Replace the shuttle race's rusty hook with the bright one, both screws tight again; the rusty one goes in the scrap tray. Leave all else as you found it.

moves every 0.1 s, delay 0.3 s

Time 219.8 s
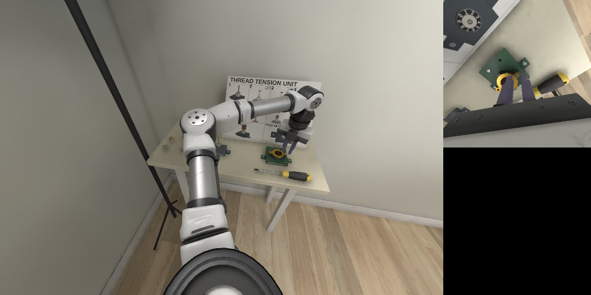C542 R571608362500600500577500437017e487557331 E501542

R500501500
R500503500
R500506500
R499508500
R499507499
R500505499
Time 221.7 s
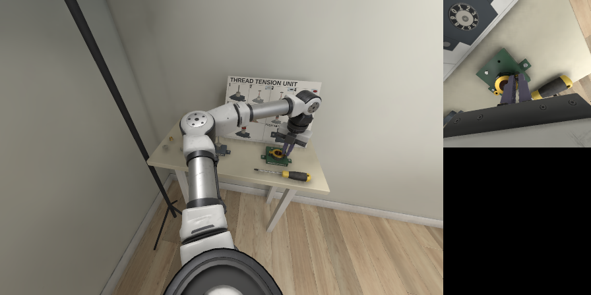C542 R571611362500600500580500441008e486559331 E501542

R500500500500448500500
R500500500500448500500e502494499
R500500500500449500500
R500500500500449500500
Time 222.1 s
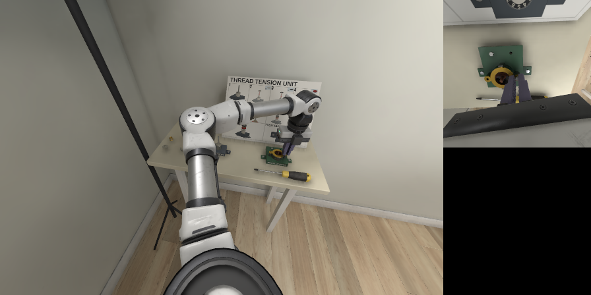C542 R571611362500600500600500508008e486555330 E501542

R500500500500449500500
R500500500500449500500
R500500500500449500500
R500500500500452500500
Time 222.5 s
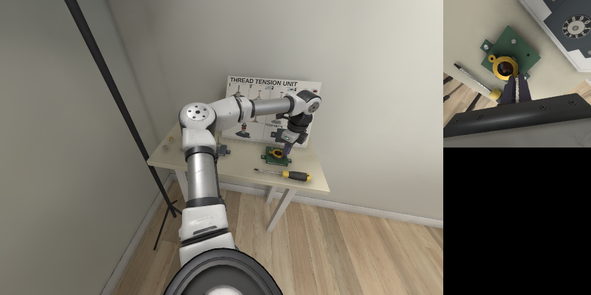C542 R571611362500600500567500575008e487552329 E501542

R500500500500469500500
hold
hold
hold
